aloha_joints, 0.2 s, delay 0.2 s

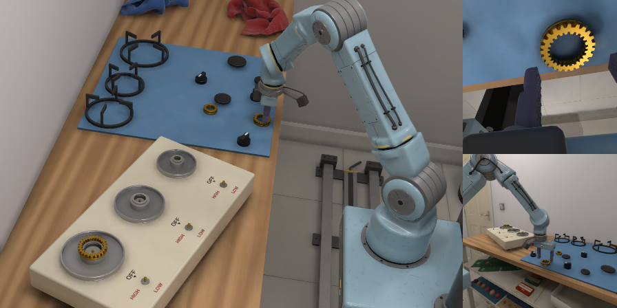R joints 32 38 -19 107 8 44 -75, 411 -356 47, 2 0 -100, 1 -100 0, 59. Torso joints 509. Base. Camera 421 1277 1252, 3 -77 -64, -99 -12 9
[0.562, 0.657, -0.327, 1.861, 0.144, 0.772, -1.309, 0.81, 0.509, 0.000, 0.000, 0.000]

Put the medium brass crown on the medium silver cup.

[0.558, 0.693, -0.315, 1.845, 0.161, 0.749, -1.295, 0.81, 0.509, 0.000, 0.000, 0.000]
